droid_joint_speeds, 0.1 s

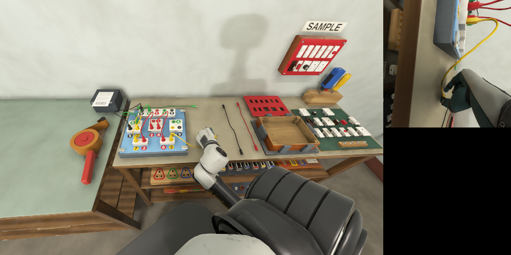R joints -22 16 129 -33 -62 -5, 337 -395 15, 11 -75 -65, 99 11 4, 4, tips 15 33 124, 15 61 126, 7 43 74, -9 40 66, -21 39 59. Torso joints 284. Base. Head -38 46. Camera 93 -53 578, 48 -42 -77, -61 -79 5

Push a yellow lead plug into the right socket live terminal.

[0.04, 0.06, 0.18, 0.10, -0.20, -0.11, 0.95, 0.000, 0.000, 0.000, 0.000, 0.000, 0.000, 0.000, 0.000, 0.000, 0.000, 0.000, 0.000, 0.000, 0.000, 0.000, 0.000, 0.000, 0.000, 0.00, 0.00, 0.00]
